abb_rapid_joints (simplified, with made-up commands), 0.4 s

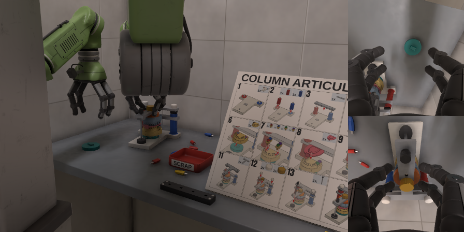R joints -25 7 60 45 129 122 78, 589 -2 116, 26 -4 -97, 13 99 0, 44, tips 18 -30 147, 18 30 146, -18 30 146, -18 -30 146. L joints -9 -19 78 59 105 165 16, 471 134 125, -1 0 -100, 14 99 0, 74, tips 18 45 147, 18 -45 147, -18 -45 147, -18 45 147. Torso joints 745. Base. Camera -383 -356 364, 93 26 -25, 27 -96 1
T_ROB_R: MoveAbsJ [-24.9,7.2,59.5,45.0,129.4,122.4,77.9], v10, fine, tool0;
T_ROB_R: g_MoveTo 43.7;
T_ROB_R: Set_thumb [18.4,-29.7,146.8];
T_ROB_R: Set_index [18.4,29.9,146.3];
T_ROB_R: Set_middle [-18.4,29.9,146.3];
T_ROB_R: Set_ring [-18.4,-29.6,146.3];
T_ROB_L: MoveAbsJ [-9.3,-18.8,77.7,59.2,104.8,165.1,16.0], v10, fine, tool0;
T_ROB_L: g_MoveTo 73.9;
T_ROB_L: Set_thumb [18.4,45.2,147.0];
T_ROB_L: Set_index [18.4,-44.8,146.5];
T_ROB_L: Set_middle [-18.4,-44.8,146.5];
T_ROB_L: Set_ring [-18.4,44.8,146.5];
Set_torso [744.5];
Set_base [0.0,0.0,0.0];

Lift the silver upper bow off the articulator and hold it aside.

T_ROB_R: MoveAbsJ [-24.9,7.3,59.4,45.0,129.5,122.2,78.0], v10, fine, tool0;
T_ROB_R: g_MoveTo 18.9;
T_ROB_R: Set_thumb [18.4,-16.4,146.8];
T_ROB_R: Set_index [18.4,17.2,146.4];
T_ROB_R: Set_middle [-18.4,17.2,146.4];
T_ROB_R: Set_ring [-18.4,-18.7,146.3];
T_ROB_L: g_MoveTo 74.1;
T_ROB_L: Set_thumb [18.4,45.0,147.0];
T_ROB_L: Set_index [18.4,-45.1,146.5];
T_ROB_L: Set_middle [-18.4,-45.1,146.5];
T_ROB_L: Set_ring [-18.4,45.1,146.5];
Set_base [0.1,0.0,0.0];
